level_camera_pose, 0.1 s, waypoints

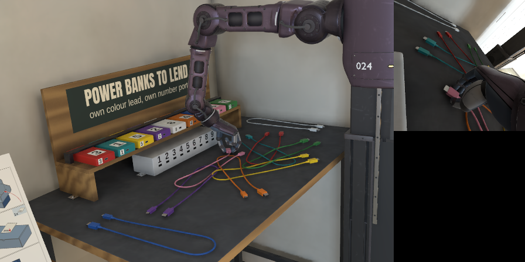R 65 469 1334, 0 100 6, 100 0 3, 15, tips 13 25 104, 20 52 105, 6 53 105, -8 33 55, -18 33 50. Base. Camera 1322, -2 29 96, 100 9 0
R516617584500600506600500503015t500500500i500500500m500500500r500500500l500500500 B500500500

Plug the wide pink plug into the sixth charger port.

R516617583500600507600500502011t500499500i500497500m500497500r500500499
